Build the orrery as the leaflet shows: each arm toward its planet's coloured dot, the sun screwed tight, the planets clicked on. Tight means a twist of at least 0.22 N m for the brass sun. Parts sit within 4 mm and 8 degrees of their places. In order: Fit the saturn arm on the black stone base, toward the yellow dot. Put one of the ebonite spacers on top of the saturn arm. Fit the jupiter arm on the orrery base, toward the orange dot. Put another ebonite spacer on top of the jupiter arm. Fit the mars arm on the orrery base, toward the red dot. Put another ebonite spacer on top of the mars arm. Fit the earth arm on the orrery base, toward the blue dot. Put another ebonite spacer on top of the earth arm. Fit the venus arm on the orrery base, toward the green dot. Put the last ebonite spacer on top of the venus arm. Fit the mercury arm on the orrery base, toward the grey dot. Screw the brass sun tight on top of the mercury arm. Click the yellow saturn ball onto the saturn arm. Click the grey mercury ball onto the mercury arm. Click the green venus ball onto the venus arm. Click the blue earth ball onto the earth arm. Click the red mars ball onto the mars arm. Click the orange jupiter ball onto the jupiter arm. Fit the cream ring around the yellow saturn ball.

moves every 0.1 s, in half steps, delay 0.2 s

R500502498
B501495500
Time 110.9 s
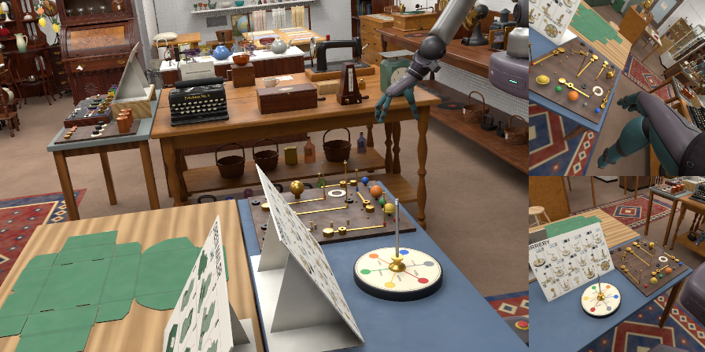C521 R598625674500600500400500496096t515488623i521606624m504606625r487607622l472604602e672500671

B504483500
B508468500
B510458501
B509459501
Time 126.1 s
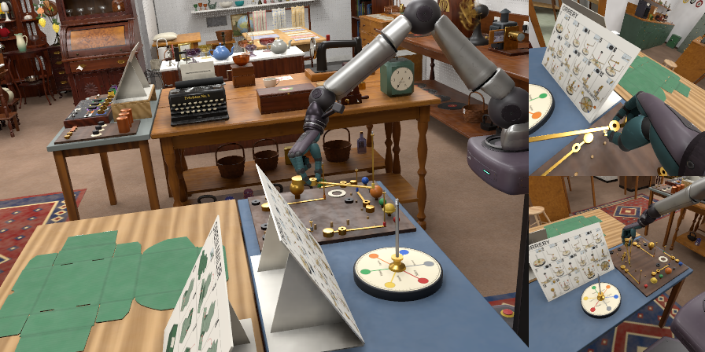C521 R524638597516594469412500453008t515530624i515561625m507545563r490542557l478542551e610540633

R553428430500550500500
R555436430502550500500
R555446430502550500500
R553452430502550500500
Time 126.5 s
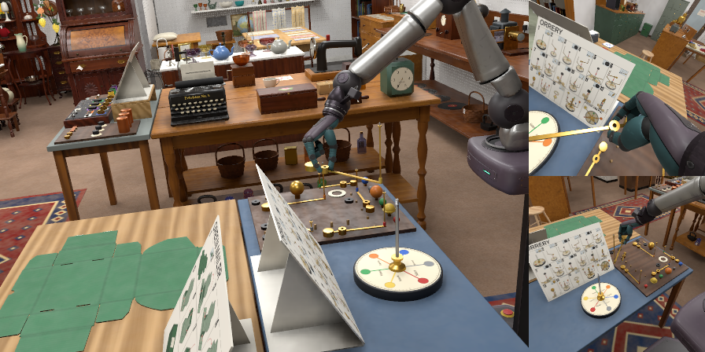C521 R531627586508594466402501479007t516531624i515561626m507545563r490542556l478542551e626529621

R548462435500546500500
R544470441500542500500
R539478449498538500500
R537484451498536500500
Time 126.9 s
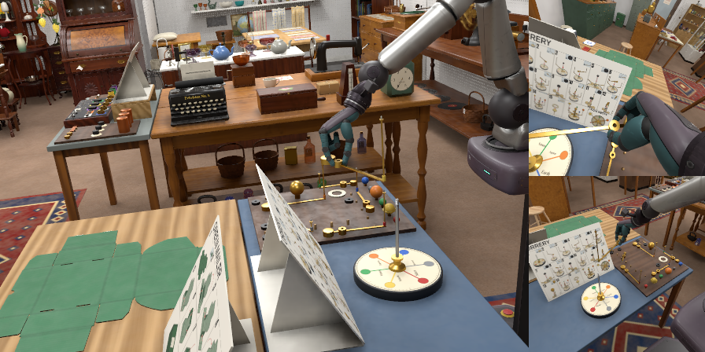C521 R539620575500594467400501504007t516531624i515561626m507545563r490542556l478542551e639524609

R535486451498534502500
R537490451500534500500
R540494447500538500500
R544500441500542500500
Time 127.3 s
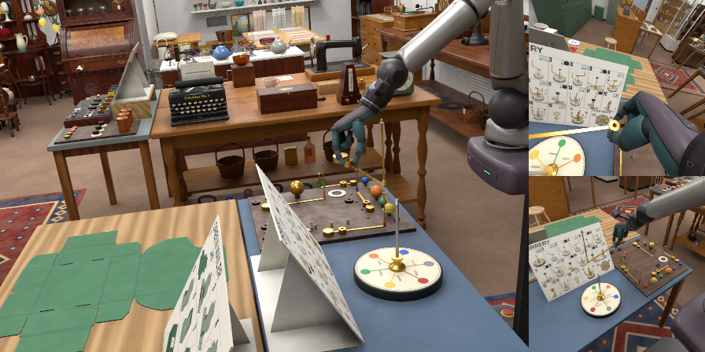C521 R545618566493594467403501525007t516531624i515561626m507545563r490542556l478542551e647523600

R548504435500546502500
R549504430500550502500
R551504428500550502500
R553506428500552502500
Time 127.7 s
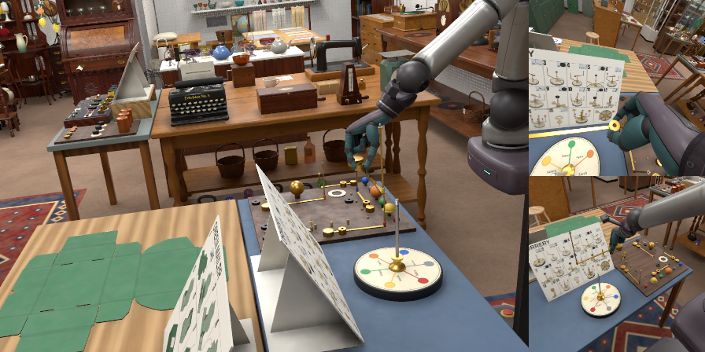C521 R551619558486594470411501545007t516531624i515561626m507545563r490542556l478542551e655525589

R553506426500552502500e543532421
R553508428500552502500e537536421
R553510426500550502500e531538426
R551512432500548500500
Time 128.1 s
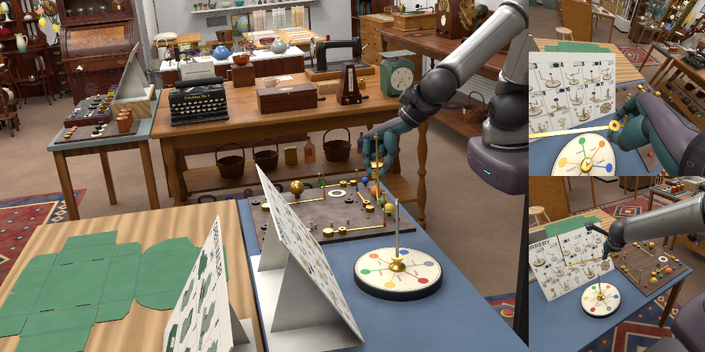C521 R558620547477594475426500568007t516531624i515561626m507545563r490542556l478542551e662530576

R542516445500538500500
R529520462500528500500
R519518479
hold
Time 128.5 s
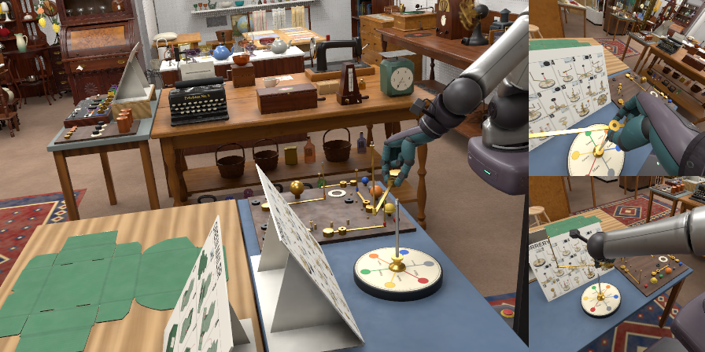C521 R565622537472594481444500583007t516531624i515561626m507545563r490542556l478542551e666535566

hold
hold
Rt501511497r500501500
R500500502
